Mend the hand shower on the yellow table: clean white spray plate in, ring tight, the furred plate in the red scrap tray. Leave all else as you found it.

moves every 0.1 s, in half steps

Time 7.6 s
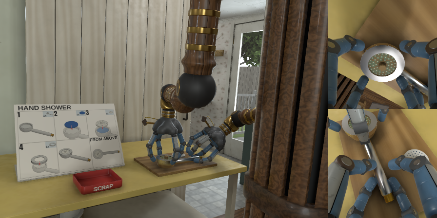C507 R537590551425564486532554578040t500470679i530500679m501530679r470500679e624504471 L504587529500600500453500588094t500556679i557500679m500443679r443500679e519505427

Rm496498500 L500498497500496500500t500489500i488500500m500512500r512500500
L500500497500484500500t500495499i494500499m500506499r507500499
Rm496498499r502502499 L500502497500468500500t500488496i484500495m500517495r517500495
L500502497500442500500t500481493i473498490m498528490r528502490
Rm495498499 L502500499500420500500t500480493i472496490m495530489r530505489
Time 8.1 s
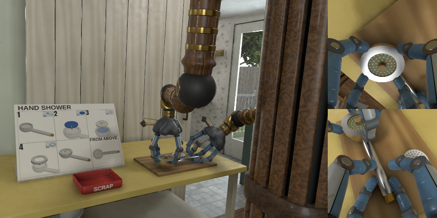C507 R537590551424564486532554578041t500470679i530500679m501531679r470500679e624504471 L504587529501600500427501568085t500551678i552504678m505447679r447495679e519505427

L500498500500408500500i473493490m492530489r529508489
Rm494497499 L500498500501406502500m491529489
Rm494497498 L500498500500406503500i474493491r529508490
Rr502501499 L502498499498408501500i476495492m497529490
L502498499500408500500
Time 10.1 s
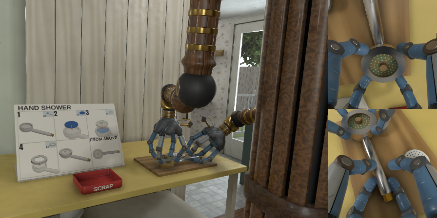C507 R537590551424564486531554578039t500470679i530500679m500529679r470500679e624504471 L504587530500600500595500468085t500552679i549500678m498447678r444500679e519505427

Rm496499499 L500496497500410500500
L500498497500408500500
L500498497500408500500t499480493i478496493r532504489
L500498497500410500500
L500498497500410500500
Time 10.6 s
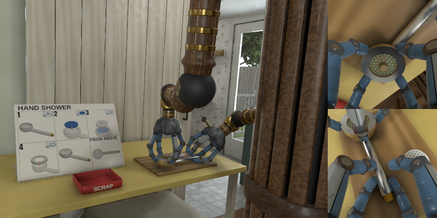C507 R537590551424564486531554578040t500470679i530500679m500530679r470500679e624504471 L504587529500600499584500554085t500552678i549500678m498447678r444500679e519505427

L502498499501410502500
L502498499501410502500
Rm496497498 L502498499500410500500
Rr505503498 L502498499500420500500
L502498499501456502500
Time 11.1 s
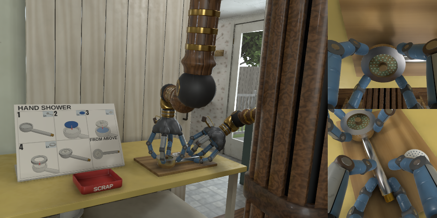C507 R537590551425564486532554578040t500470679i530500679m500531679r470501679e624504471 L504587529500600499520500598085t500552678i549500678m498447678r444500679e519505427

Lt499481493i479497493
Rm495496499r505502499 L503498500500500500500
hold
L502498499t499487496i486498496m500519494r521502494
Rm495495499 Lt500497499i497499499m500505499r505501499
Lt500501500i501500500m500499500r499500500
L502498499500502500500t500501500i501500500m500499500r499500500
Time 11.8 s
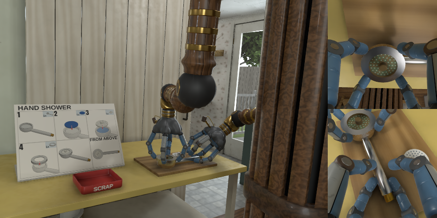C507 R537590551425564486532554578040t500470679i530500679m500530680r470501679e624504471 L504587529500600499519501598089t500553678i551500678m498445679r443500679e519505427

Rm495495498r505501498 L502498499500508500500t500502500i501500500m500499500r498500500
L502498499500518500500t500502500i502500500m500498500r498500500
L502498499500536500500t500507500i508500500m500495500r495500500
L500498497500562500500t500506500i509501500m501494500r497500500
L499500498502582499500m501496500
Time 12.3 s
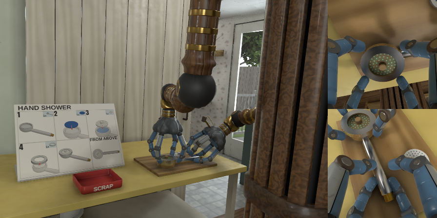C507 R537590551425564486532554578040t500470679i530500679m500530679r470500679e624504471 L504586529500600499555501584100t500560678i559500678m499440679r439500679e519505427

Rm495495497 L499500498502590499500i503500500
L500498497500592500500m501500500
L502498499500590500500i500500501
Rm494496498 L502500499500590500500
L500500497500590500500
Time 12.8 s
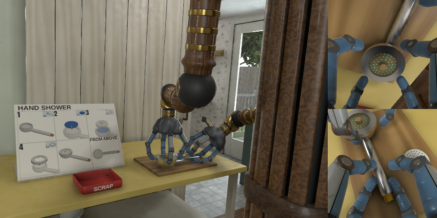C507 R537590551425564486532554578039t500470679i530500679m500529679r470500679e624504471 L504587529500600499600500510102t500561678i561500679m500439679r439500679e519505427

L500498497500590500500
L499498498500590500500
L499498498500590500500
Rr506502498 L502498499502590499500
L502500499500590500500
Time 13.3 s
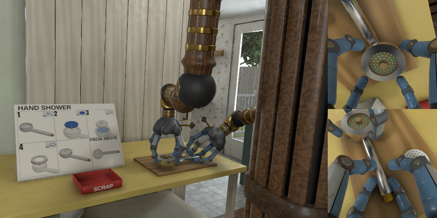C507 R537590551425564486531554578039t500470679i530500679m500530679r470500679e624504471 L504586529500600500570500429102t500561678i561500679m500439679r439500679e519505426

L502500499500590500500
L502498499500590500500
L500498497500590500500
L500498497500590500500
Rr506503498 L502500499500590500500
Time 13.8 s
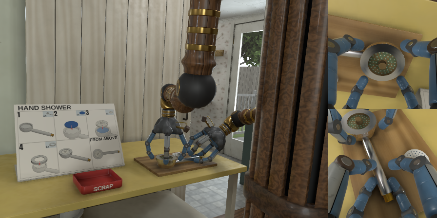C507 R537590551425564486531554578039t500470679i530500679m500530679r470500679e624504471 L504586529500600500489500401102t500561678i561500679m500439679r439500679e519505426

L502500499500590500500
L499498498500590500500
L499498498500590500500
L502498499500590500500
Rm495496499 L502498499500590500500
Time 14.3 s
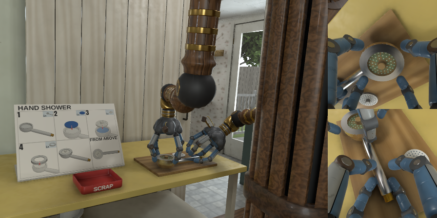C507 R537590551425564486531554578039t500470679i530500679m500530679r470500679e624504471 L504586529500600499416500446102t500561678i561500679m500439679r439500679e519505427

L502498499500590500500
Rr506503497 L502498499500590500500
L500498497501590502500
L500500497503590500500
L500500497500590500500
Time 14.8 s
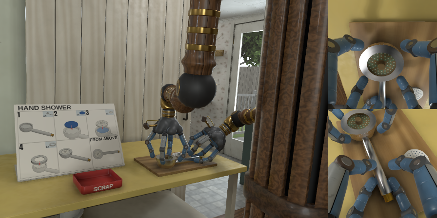C507 R537590551425564486532554578039t500470679i530500679m500529679r470500679e624504471 L504587529500600500405500531102t500561678i561500679m500439679r439500679e519505426

L500498497500590500500
L500498500500590500500
Rm495496498 L500500500500590500500
Rr507503498 L500498497500572500500
L500498497500536500500
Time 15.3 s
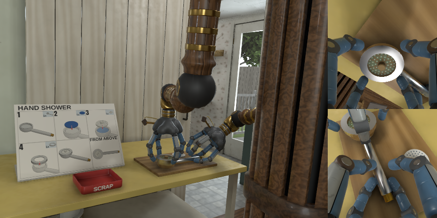C507 R537590551425564486532554578039t500470679i530500679m500529679r470500679e624504471 L504586529500600499454501589102t500561678i561500679m500439679r439500679e519505427

hold
hold
hold
Lt500496500i495500500m500505500r505500500
Lt500490500i489500500m500510500r511500500
L502498499500498500500t500489500i488500500m500512500r512500500
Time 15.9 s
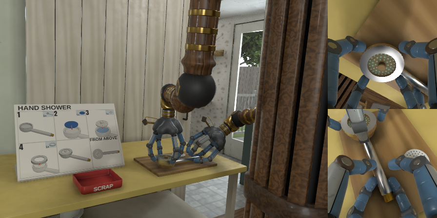C507 R537590551425564486532554578039t500470679i530500679m500529679r470500679e624504471 L504587529500600499454501589090t500554678i555500679m500444679r445500679e519505427

L502498499500494500500t500499500i498500499m500502499r502500499
L502498499501484502500t500499499i494500498m500506498r506500498
L499500498501470502500t500494498i487499496m499513496r512500496
L499498498502444499500t500490497i483499495m499517495r516500495
L502498499502420499500
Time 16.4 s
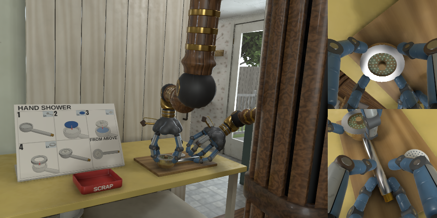C507 R537590551425564486532554578039t500470679i530500679m500530679r470500679e624504471 L504587529500600500426500568086t500553678i553501678m500447678r447499678e519505426

Rm495496497 L502498499500410500500m500515496
L502498499500408500500
L502498499500408500500
L502498499500410500500r515501496
L502498499500410500500
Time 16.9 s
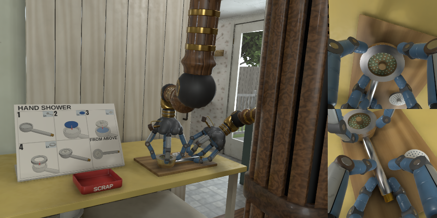C507 R537590551425564486531554578040t500470679i530500679m500530678r471500679e624504471 L504586529500600500401500485086t500553678i553501678m501447678r447500678e519505427

Rm494496498r506503497 L502498499500408500500
L502498499500408500500
L500498497500410500500
L500498497500410500500
Rm494495499 L502498499500410500500
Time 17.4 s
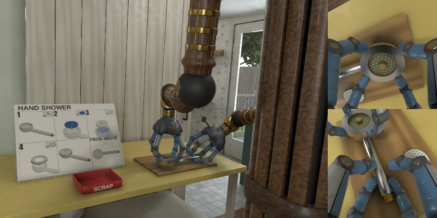C507 R537590551425564486531554578040t500470679i530500679m500530678r470500679e624504471 L504586529500600499449500414086t500553678i553501678m500447678r447500678e519505427

L502498499500410500500
L500498497500408500500
L500498497501408502500
L500498500501410502500
L500498500500410500500
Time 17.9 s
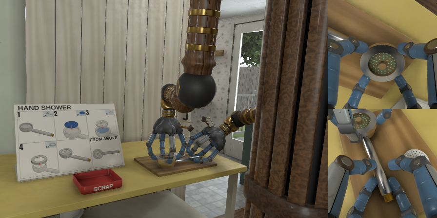C507 R537590551425564486532554578040t500470679i530500679m500530679r470500679e624504471 L504586529500600500535500406086t500553678i553501678m500447678r447500678e519505426

L502498499500410500500
L500498497500410500500
Rm495496498 L500498497500408500500
Rr507503498 L502498499500408500500
L502498499500410500500
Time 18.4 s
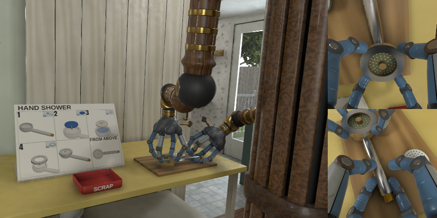C507 R537590551425564486532554578040t500470679i530500679m500530679r470500679e624504471 L504586529500600500595500468086t500553678i553501678m500447678r447500678e519505427

L502498499500410500500
L502498499501410502500
L502498499501410502500
L502498499500408500500
L500498497500408500500
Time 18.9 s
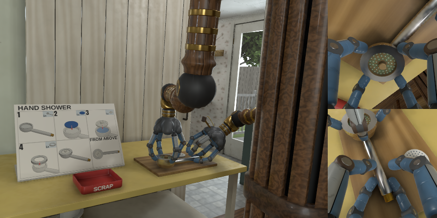C507 R537590551425564486532554578040t500470679i530500679m500530679r471500679e624504471 L504586529500600500584500554086t500553678i553501678m500447678r447500678e519505426

L500498497500410500500
L502498499500410500500
L502498499500410500500
Rm494495497 L502498499500422500500
Rr506503497 L502498499500456500500
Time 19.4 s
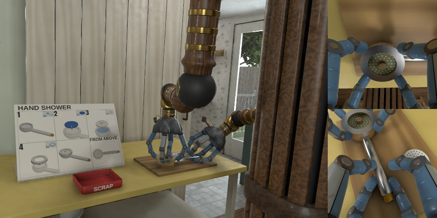C507 R537590551425564486532554578040t500470679i530500679m500530679r471500679e624504471 L504586529500600500521500598086t500553678i553501678m500447678r447500678e519505426

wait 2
Lt500492498i486498496m499513497r514500496
Rr506503498 Lt500497499i494499499m500506499r506500499
Rm495495498 L500498497500502500500t500501500i500501500m501500500r499500500
L500498497500506500500i501500500m500499500
L500500500500516500500t500502500i502500500m500498500r498500500
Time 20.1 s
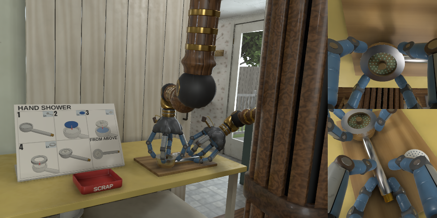C507 R537590551425564486532554578040t500470679i530500679m500530678r470500679e624504471 L504586529500600500521500598089t500554678i554501678m500446678r446500678e519505426

L500500500500530500500t500502500i502500500m500498500r498500500
L500498497500558500500t500504500i504500500m500496500r496500500
Rm495495499 L500498497500582500500m501496500
L500498497500590500500i503500500m500497500r497500500
L500498497500592500500t500502500i502500500m500498500r498500500
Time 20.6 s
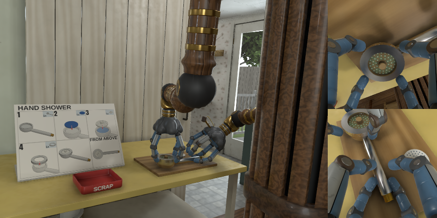C507 R537590551425564486532554578039t500470679i530500679m500529679r470500679e624504471 L504586529500600500573500568097t500558678i558501678m501441678r442500678e519505426

L500498500500594500500i502499500r498500500
L500498500500592500500t500502501m500499501
L502498499500592500500m500499501
Rr507503498 L500498497500592500500r499500501
L500498497500592500500
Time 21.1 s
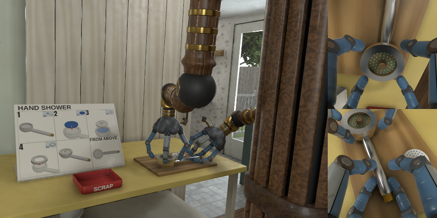C507 R537590551425564486532554578039t500470679i530500679m500529679r470500679e624504471 L504586529500600500599500484101t500561679i560500678m500440679r440500678e519505426

Rm495496498 L502498499499592498500
L502498499499592498500
Rm495496497 L502498499500592500500
L500498497500592500500
Rr507503497 L499498498500592500500
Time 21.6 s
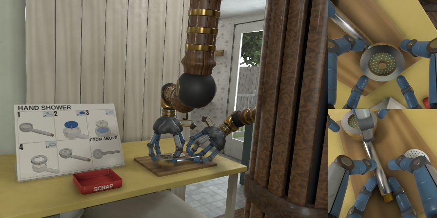C507 R537590551425564486532554578040t500470679i530500679m500530679r470500679e624504471 L504586529500600500548500412102t500561679i560500678m500440679r439500679e519505426

L500498500500592500500
Rr506503497 L502498499500592500500
L500498497500592500500
L500498497500592500500
L502498499500592500500
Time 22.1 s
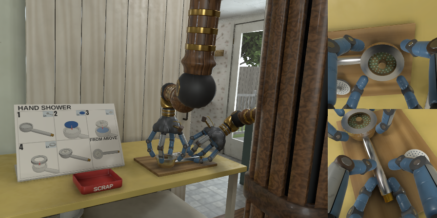C507 R537590551425564486531554578040t500470679i530500679m500530678r470500679e624504471 L504585529500600500460500408102t500561679i560500678m500440679r439500679e519505426

L502498499500592500500
L500498497500594500500
Rm495495498 L500498497500594500500
Rm495495499 L502498499500592500500
L502498499500592500500
